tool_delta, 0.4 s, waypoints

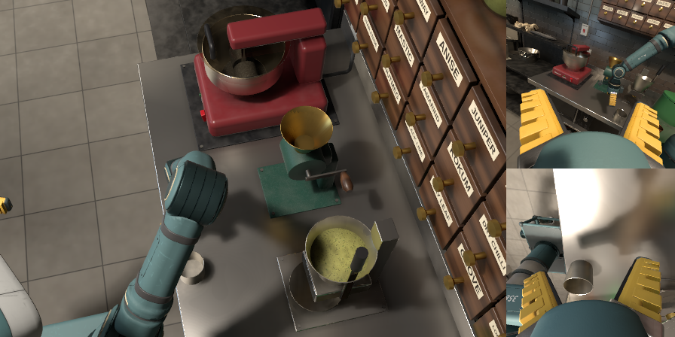R -157 1435 645, 2 98 -19, 89 7 45, 87. L -551 1200 633, 85 9 52, 53 -14 -84, 87. Camera 1529, 0 87 49, 100 0 0

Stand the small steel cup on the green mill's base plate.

R483470510489442494500 L500500500500500500501
